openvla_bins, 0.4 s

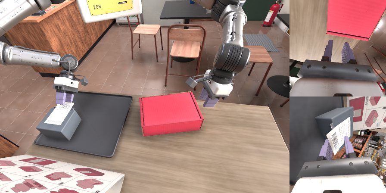R -357 25 664, -10 99 -8, -19 -10 -98, 35. L 230 13 551, -9 71 70, -7 -70 71, 28. Camera 1434, -8 -69 -72

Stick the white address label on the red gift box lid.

127 127 127 128 128 128 94 128 128 128 128 128 128 76
